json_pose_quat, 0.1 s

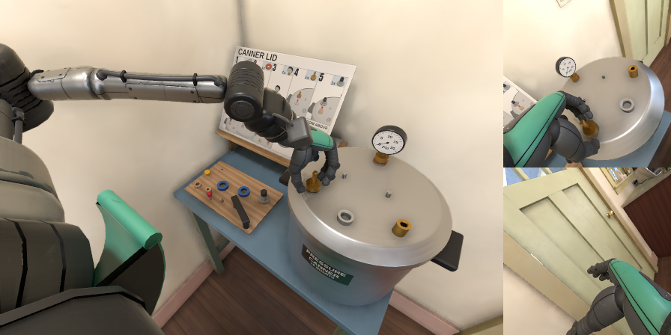R 365 -452 282, 96 22 -16, 23 -97 6, 96, tips 15 -12 123, 21 106 124, 4 106 125, -13 107 122, -28 104 102. L 408 157 285, -7 -12 -99, -89 46 1, 35, tips 15 -21 124, 24 -72 125, 6 -72 125, -10 -40 66, -22 -39 59. Base. Head 38 38. Camera 120 53 606, 55 48 -68, 61 -79 -7
{"right": {"position": [0.365, -0.452, 0.282], "rotation": [0.052, -0.755, -0.108, -0.644], "gripper": 0.096, "thumb": [0.015, -0.012, 0.123], "index": [0.021, 0.106, 0.124], "middle": [0.004, 0.106, 0.125], "ring": [-0.013, 0.107, 0.122], "little": [-0.028, 0.104, 0.102]}, "left": {"position": [0.408, 0.157, 0.285], "rotation": [0.061, 0.517, -0.853, 0.034], "gripper": 0.035, "thumb": [0.015, -0.021, 0.124], "index": [0.024, -0.072, 0.125], "middle": [0.006, -0.072, 0.125], "ring": [-0.010, -0.040, 0.066], "little": [-0.022, -0.039, 0.059]}, "base": [0.000, 0.000, 0.000], "head": [0.659, 0.661]}

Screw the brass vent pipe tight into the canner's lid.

{"left": {"position": [0.409, 0.157, 0.286], "rotation": [0.053, 0.683, -0.727, 0.045], "gripper": 0.036, "middle": [0.006, -0.071, 0.125], "little": [-0.021, -0.039, 0.059]}}
